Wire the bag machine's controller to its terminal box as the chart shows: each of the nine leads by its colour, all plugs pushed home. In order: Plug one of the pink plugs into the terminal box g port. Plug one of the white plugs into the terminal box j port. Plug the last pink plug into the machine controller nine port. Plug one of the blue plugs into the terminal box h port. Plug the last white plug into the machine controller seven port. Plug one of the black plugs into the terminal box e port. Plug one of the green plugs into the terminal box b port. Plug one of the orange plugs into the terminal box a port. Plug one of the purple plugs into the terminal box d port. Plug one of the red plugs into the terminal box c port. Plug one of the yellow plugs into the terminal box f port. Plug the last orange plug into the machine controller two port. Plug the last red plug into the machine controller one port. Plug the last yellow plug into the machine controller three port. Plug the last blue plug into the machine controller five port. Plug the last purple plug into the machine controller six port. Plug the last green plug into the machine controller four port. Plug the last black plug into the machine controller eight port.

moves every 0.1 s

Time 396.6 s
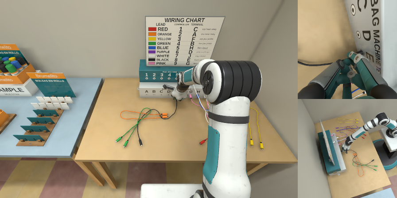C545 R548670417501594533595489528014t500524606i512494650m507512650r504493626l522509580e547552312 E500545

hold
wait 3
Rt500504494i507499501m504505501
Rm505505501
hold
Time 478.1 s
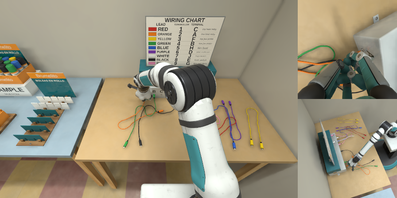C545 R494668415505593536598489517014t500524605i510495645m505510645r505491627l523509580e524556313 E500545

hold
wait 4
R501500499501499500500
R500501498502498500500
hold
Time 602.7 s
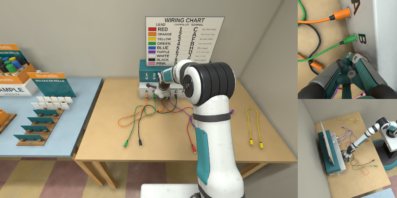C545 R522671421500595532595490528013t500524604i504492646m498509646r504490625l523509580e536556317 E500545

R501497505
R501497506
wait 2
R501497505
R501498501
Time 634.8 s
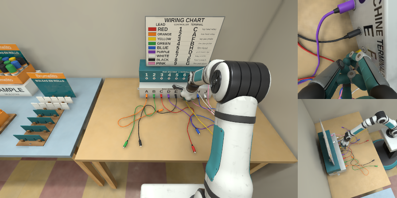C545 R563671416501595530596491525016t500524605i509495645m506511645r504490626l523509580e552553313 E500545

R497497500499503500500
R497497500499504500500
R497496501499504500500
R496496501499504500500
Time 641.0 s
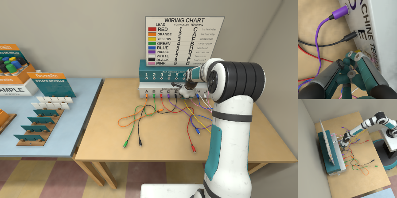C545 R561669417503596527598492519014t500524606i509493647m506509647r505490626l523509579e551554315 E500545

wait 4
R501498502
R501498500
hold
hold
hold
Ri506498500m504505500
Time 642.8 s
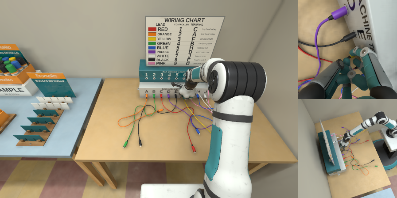C545 R561669417503596528598492518024t500524605i524491647m515520647r505490626l523509580e551554314 E500545

Rt500504494
hold
Rt500504494
R501499498500499500500
R501499495501494499500t500504493
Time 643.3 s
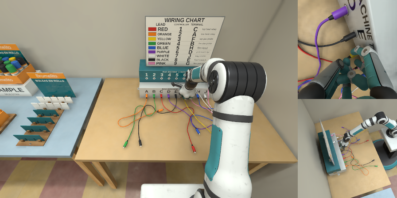C545 R561669417503596528598492519026t500524608i527491647m517523647r505490626l523509579e551554314 E500545

R502500491502490499500
R502504490503493500500r507494488
R501507493503497501500
R500507497502499500500r507494488
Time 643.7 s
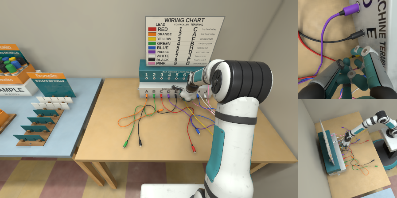C545 R561671414500595531595490528027t500524606i527491647m517523647r505490626l523509579e552552312 E500545

R500504500502500500500
R500501503
R501500503
R501499502
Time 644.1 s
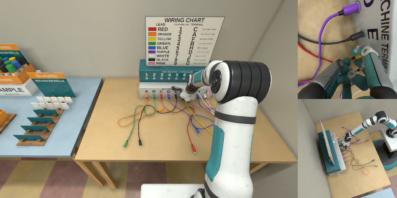C545 R561672415500594533595490528027t500524607i527491647m517523647r505490625l523509579e552553313 E500545

hold
hold
hold
Ri494502501m496495500
Rm496495501
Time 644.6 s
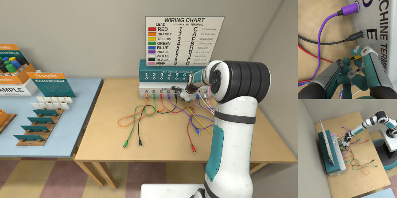C545 R561672415500594533595490528025t500525606i525491648m515522647r505490625l523509579e552553313 E500545

Ri494502501m496495501
Ri494502500m496494500
Ri494502500m497494500
Ri494503500m497494500
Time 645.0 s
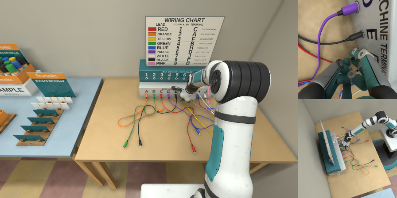C545 R561672415500594533595490528021t500524607i519493649m511516648r505490625l523509579e552553313 E500545

Ri494504500m497494500
Ri494505500m498493499
Ri495505499m498493499
Ri495505499m499493499
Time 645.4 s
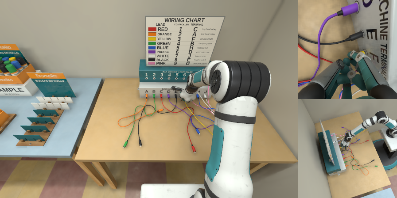C545 R561672415500594533595490528018t500525606i514495649m509513649r505490625l523509579e552553313 E500545

Ri493506498m499493499
Rm498492498
hold
R501497500
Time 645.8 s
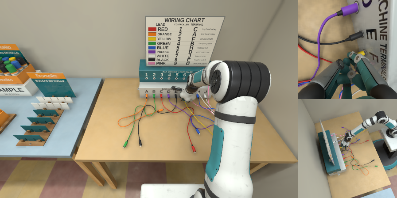C545 R561672416500594533595490528017t500525607i512495650m508512650r505490625l523509579e552553313 E500545

R500495502
R500495504
R500495506
R500496507t500503493i499506499m503494498
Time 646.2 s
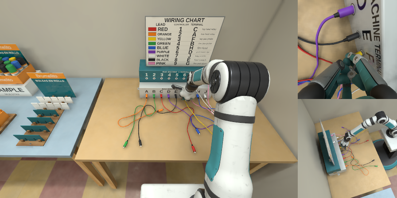C545 R561671417500595533596490528015t500525605i507494648m502511648r504491626l523509579e552553314 E500545

R500497509i502507500m506495500
R501497510i505507501m508497501
R501497511i507507502m510498502
Rt500504494i509507503m511500503
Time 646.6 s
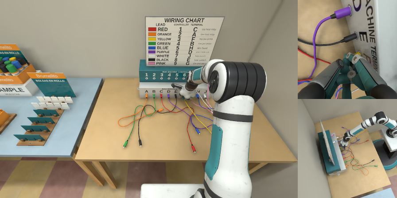C545 R561670420500595532595490528014t500524606i504492647m500510647r504489625l523509579e552554316 E500545

R500497508i503508501m507495501
hold
R501497506
hold
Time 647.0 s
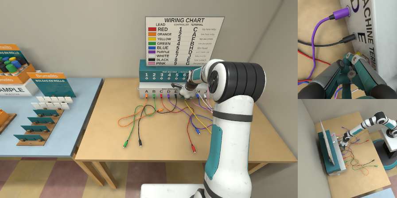C545 R561670420500595532595490528014t500525606i504492647m499509647r503489625l523509579e552555316 E500545

hold
hold
hold
hold
R500497506
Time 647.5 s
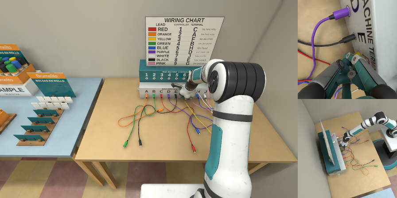C545 R561670420500595532595490528014t500525606i504492647m499509647r503489625l523509580e552555316 E500545

R500497507
hold
hold
hold
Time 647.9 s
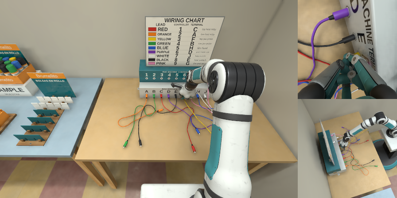C545 R561670420500595532595490528014t500525607i503492647m498509647r503489625l523509579e552555316 E500545

R501498502
R501498498
R501499495
R502499493t500503493
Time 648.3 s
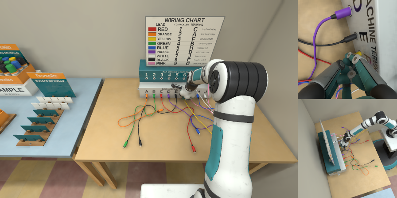C545 R561671418500595533595490528015t500525606i507493649m503510649r504490625l523509580e552554314 E500545

R502499493t500503493i499508498m504493499
R501499495i496508497m500492497
Rt500503494i493507496m497491496
R501499497m496491495
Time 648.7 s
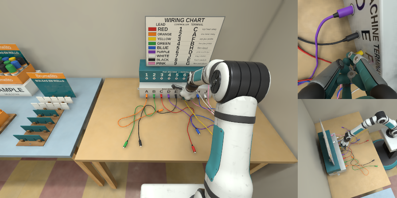C545 R562671417500594533595490528016t500524606i510494650m506511650r504490625l523509579e552553313 E500545

Rt500504494
hold
hold
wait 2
Rt500503493i507499501m505505501
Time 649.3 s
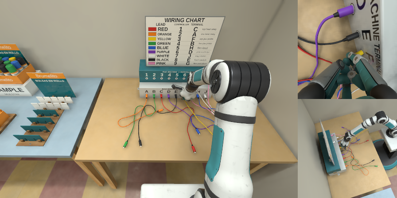C545 R562671417500594533595490528015t500525607i510494650m505510649r504490625l523509579e552553313 E500545

Rt500503494i507500501
Ri507500501m505504501
Ri507500501m505505500
Rt500503493i507500500m501501499
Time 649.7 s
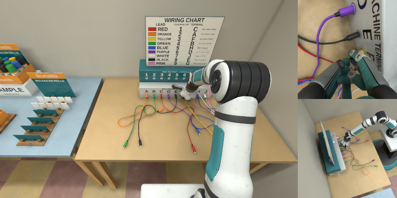C545 R562671416500594533595490528020t500525606i516493651m510515650r504490626l523509580e552553313 E500545

Rt500503493i507500500m499500499
R500499500i505501500
Ri501502500m498499500
Rt500503494i496503500
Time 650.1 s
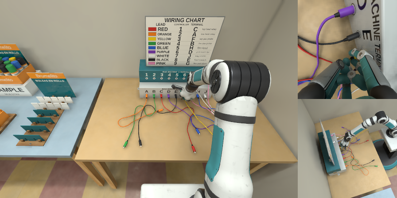C545 R561671417500594533595490528019t500524606i519492650m509515649r504490625l523509579e552553313 E500545

Rt500504494i494503500
Rt500504494i494502499
Ri493502499m500498500
Ri493502498
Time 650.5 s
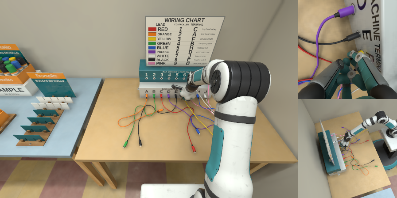C545 R561671417500594533595490528019t500524608i513494650m508515650r504490625l523509579e552553313 E500545

R501493495m500497499
R501483488499500500500i498500498m500497499
R498477477498502500500i504499500m500497498
R492478465496504500500t500503493i507499501m501501499
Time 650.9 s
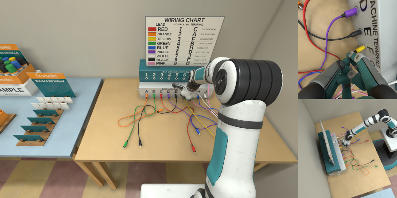C545 R561664409501595531596491526017t500525606i512494649m508512648r504490625l523509579e551548307 E500545

R481486465496510500500t500503493i507499501m503505500
R469495474498518500500i507500500m504505500
R460502483499522500500t500503494i507499500
R457505488500524501500t500504494i505499500m501501498
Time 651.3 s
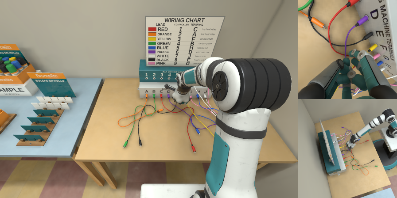C545 R546662399509596527600491500021t500524607i520493649m512516648r504490625l523509579e545543299 E500545

R458505489500525501500i502500499
R459505489500524500500i499501498m500500499
R459505490500524500500
R458506490501524500500
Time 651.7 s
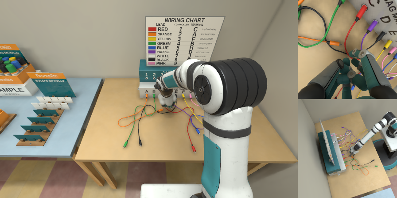C545 R528665395518596523593491464021t500524607i519494647m511516647r504490625l523509579e537544300 E500545

R461505491501523500500
R466504492500520501500
R475503493500516501500
R482502495500512500500
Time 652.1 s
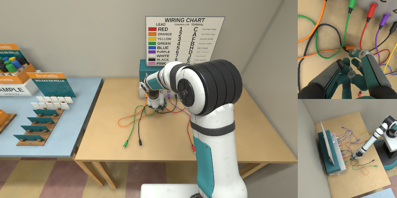C545 R515667392524596517579491440021t500525607i519494647m512516647r504490625l523509579e530547303 E500545

R490501497500507500500
R496500498
hold
hold
Ri498500500m499499500
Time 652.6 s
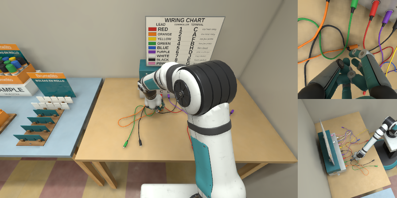C545 R513667391525596516577491437021t500524608i519494647m512516647r504490625l523509579e528548304 E500545

Ri494502500m496495500
hold
Ri494502499m496495500
hold
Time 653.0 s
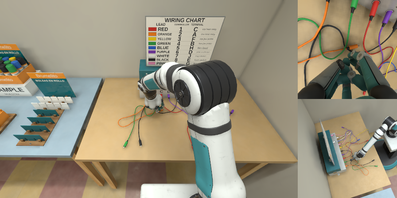C545 R513667391525596516577491437017t500525607i513496647m508511647r504490625l523509579e528548304 E500545

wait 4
Rt500503493
Rt500503493
hold
Rt500503494
Ri506498500m504505500
Rt500504494
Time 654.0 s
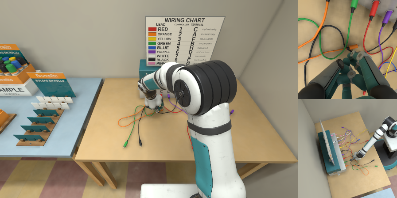C545 R513667391525596516577491437017t500524606i514495646m508512647r504490625l523509579e528548304 E500545

Ri507498500m504505500
Rt500503493m503503500
Rm502502500
Rt500503493
hold
Rt500504494
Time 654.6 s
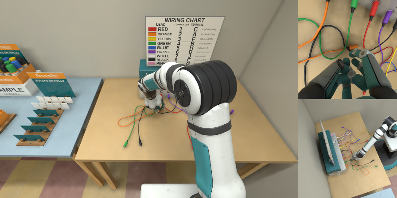C545 R513667391525596516577491437021t500524605i519494646m512516647r504490625l523509579e528548304 E500545

hold
Rt500504494
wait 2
R503503505499504503500
R505508510497508506500
R506512512496509507500
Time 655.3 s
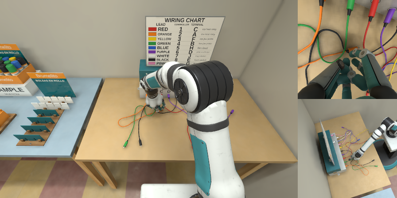C545 R514670394520597511572493431021t500525606i520494646m512516647r504490625l523509579e528550307 E500545

R506513511496508507500
R504512506498505505500
R502510501
R501508499
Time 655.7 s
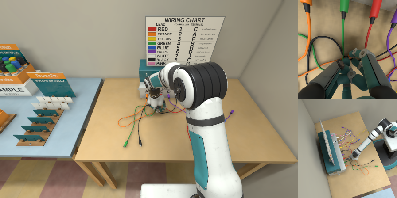C545 R515676397516598507568495427021t500525607i520494646m512516647r504490625l523509579e529554312 E500545

R501505499
R501503499
R501503499i499500501
R501504499
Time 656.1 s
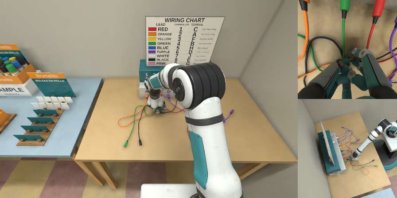C545 R515677397516598508568495427022t500525607i520493647m512517647r504490625l523509579e529555313 E500545

R501504499i499501501
Ri498503500m501498499
Ri499504499m502497499
Rm503496500
